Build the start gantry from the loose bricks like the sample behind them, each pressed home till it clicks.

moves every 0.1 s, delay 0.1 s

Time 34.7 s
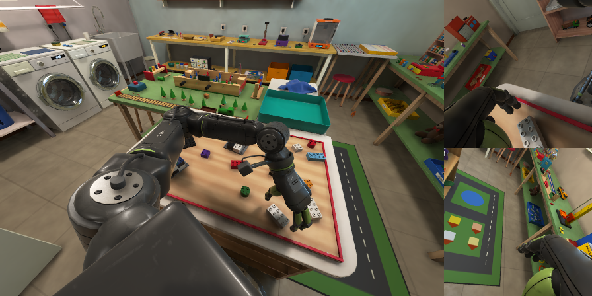C545 R643556208500600501571499570096t515488623i521606624m504606625r487607622l472604602e601559141 L544605293500600500444500583082t515502624i523405625m506405625r490460566l478461559e469570350 E544545

L499500500
L499501500t500495500i500506500m500505500
L499509499501500500500
L500517499i501505500m500505500
L500516499t500496500i501506500m500505500
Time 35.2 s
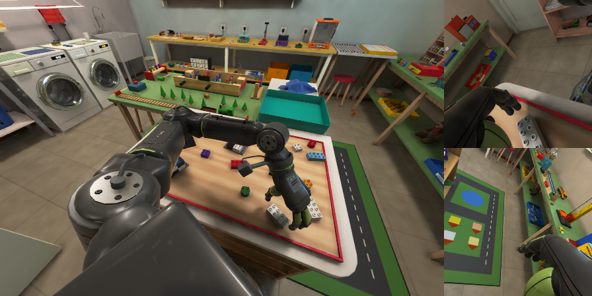C545 R643556208500600501571499570096t515488623i521606624m504606625r487607622l472604602e601559141 L544607294500600500444500583075t515498625i523409625m506408625r490460566l478461559e468570350 E544545

L500510500500500499500t500496500i500506500m500505500
Lt500496500i500506500m500505500
L499501500t500496500i500505500m500505500
Lt500496500i500505500m500505500
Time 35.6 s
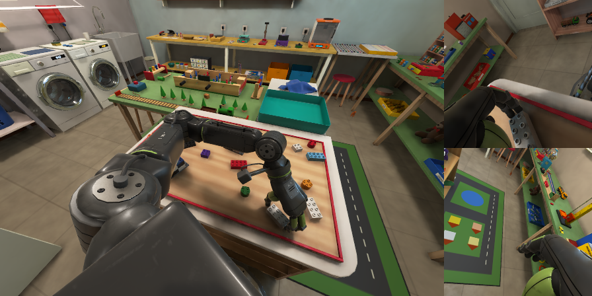C545 R643556208500600501571499570096t515488623i521606624m504606625r487607622l472604602e601559141 L545612293500600501444500583064t515494624i524416625m506414625r490460566l478461559e468573349 E544545

Lt500501500i500501500m500505500
Lt500499500m501500500
Lt501485499i499506499m500505499r500500499l501500499
Lt502471497i499513499m500511498r500500497l501500497
Lt502463493i498518497m499516496
Lt502465494i499518498r500500497
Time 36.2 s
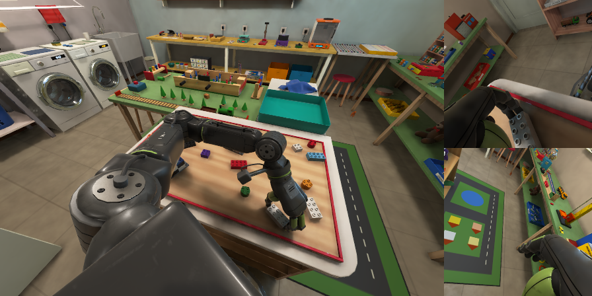C545 R643556208500600501571499570096t515488623i521606624m504606625r487607622l472604602e601559141 L545612293500600501444500583059t515492624i524418625m506418625r490460565l479461558e468573349 E544545

Lt502464493i499520497m500518496r500500497l501499498
L499498501m500518496l501499498
L499491501500499500500r500500497l500500498
L499483505500495500500i498519497r500500497l500500498
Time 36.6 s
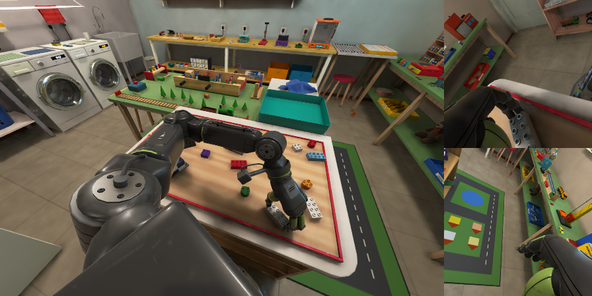C545 R643556208500600501571499570096t515488623i521606624m504606625r487607622l472604602e601559141 L545612293500600501444500583057t515491625i524419625m507418625r490460561l479460555e468573349 E544545

L497475521500485500500e483482504
L494472540500475500500t503463492r500499498l500499498
L492476556500467500500
L492484564499462500500
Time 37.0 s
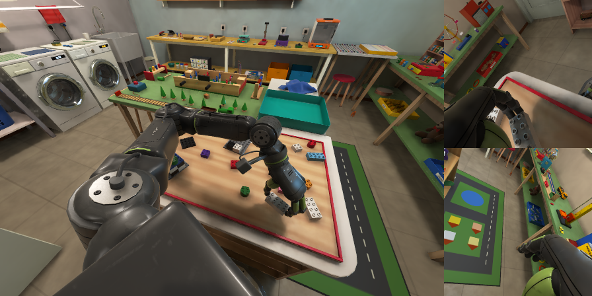C545 R643556208500600501571499570096t515488623i521606624m504606625r487607622l472604602e601559141 L544603302500600501428499569057t515491625i524419625m507419625r491460558l479460553e461566351 E544545

L492490568500459500500t504464492r499499499l500499499
L492494569500459500500
L493496569500459500500
L492498569500460500500r500499499
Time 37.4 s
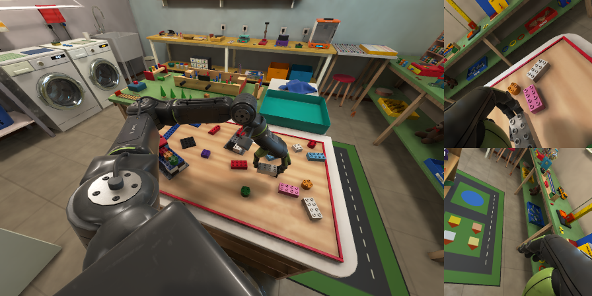C545 R643556208500600501571499570096t515488623i521606624m504606625r487607622l472604602e601559140 L541598331500600500401500517057t515491624i524419625m506419625r490459557l478458551e444561348 E544545

L492500569501459501500
L492502569501459501500e501496501
L494504565501461500500
L494505561501464500500
